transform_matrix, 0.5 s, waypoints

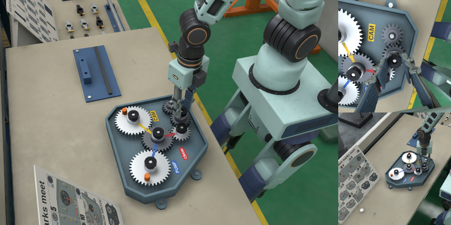R 298 -32 101, 0 -1 -100, -91 -42 0, 31. Base. Camera 605 551 828, -27 -60 -75, -94 34 7
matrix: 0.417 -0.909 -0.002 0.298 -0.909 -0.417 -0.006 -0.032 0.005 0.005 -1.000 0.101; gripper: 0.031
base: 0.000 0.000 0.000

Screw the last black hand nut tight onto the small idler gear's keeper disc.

matrix: 0.416 -0.909 0.002 0.299 -0.909 -0.416 -0.001 -0.031 0.002 -0.001 -1.000 0.101; gripper: 0.018
